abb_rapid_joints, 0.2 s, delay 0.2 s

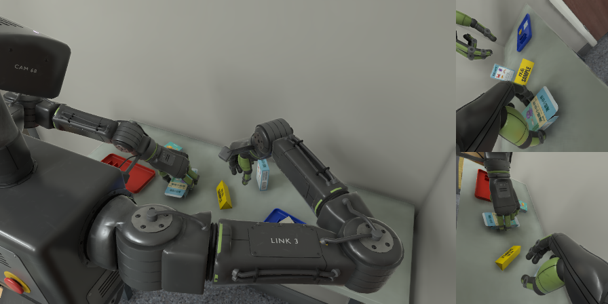R joints 78 68 -78 119 86 -56 1, 433 -203 129, 0 -1 -100, 64 77 0, 28, tips 15 25 125, 24 68 126, 6 68 125, -10 40 66, -21 39 60. L joints 71 33 -94 113 46 -46 5, 432 -12 21, 35 3 -94, -15 99 -3, 55, tips 15 -12 124, 24 -81 126, 6 -81 126, -10 -40 66, -21 -39 59. Torso joints 378. Base. Camera -190 -440 773, 70 31 -65, 42 -91 1
T_ROB_R: MoveAbsJ [78.1,67.7,-78.0,119.3,85.6,-56.3,0.9], vmax, fine, tool0;
T_ROB_R: g_MoveTo 28.3;
T_ROB_R: Set_thumb [14.6,24.8,124.9];
T_ROB_R: Set_index [23.6,68.1,125.7];
T_ROB_R: Set_middle [6.0,68.0,125.2];
T_ROB_R: Set_ring [-9.7,40.0,66.5];
T_ROB_R: Set_little [-21.4,38.9,60.1];
T_ROB_L: MoveAbsJ [71.3,32.8,-93.9,113.5,45.7,-46.1,5.1], vmax, fine, tool0;
T_ROB_L: g_MoveTo 54.6;
T_ROB_L: Set_thumb [15.1,-11.5,124.5];
T_ROB_L: Set_index [23.7,-81.4,125.9];
T_ROB_L: Set_middle [6.2,-80.8,125.6];
T_ROB_L: Set_ring [-10.1,-40.2,65.9];
T_ROB_L: Set_little [-21.2,-39.0,59.4];
Set_torso [378.2];
Set_base [0.0,0.0,0.0];

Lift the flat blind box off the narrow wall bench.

T_ROB_R: g_MoveTo 28.5;
T_ROB_R: Set_thumb [14.6,24.9,124.9];
T_ROB_R: Set_index [23.5,68.1,125.7];
T_ROB_R: Set_ring [-9.7,40.1,65.7];
T_ROB_R: Set_little [-21.3,39.3,59.5];
T_ROB_L: g_MoveTo 36.7;
T_ROB_L: Set_thumb [16.0,-29.1,122.5];
T_ROB_L: Set_index [22.7,-75.0,124.9];
T_ROB_L: Set_middle [6.2,-72.7,123.5];
T_ROB_L: Set_ring [-10.1,-40.2,63.4];
T_ROB_L: Set_little [-21.2,-39.0,57.4];
Set_base [0.0,-0.1,0.0];
